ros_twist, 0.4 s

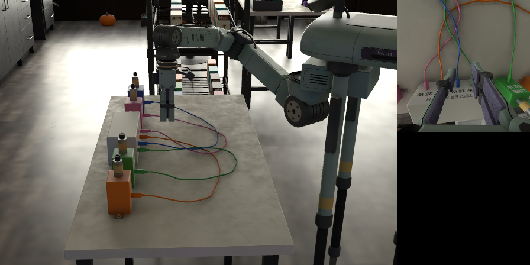R 609 237 143, -5 13 -99, -48 87 14, 30. Base. Camera -204 1655 793, 41 -82 -40, -90 -44 0

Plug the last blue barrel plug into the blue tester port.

twist: {linear: {x: -0.095, y: 0.213, z: -0.020}, angular: {x: 0.08, y: 0.04, z: 0.01}}
gripper: {position: 0.030}
cmd_vel: {linear: {x: 0.000, y: 0.000}, angular: {z: 0.000}}
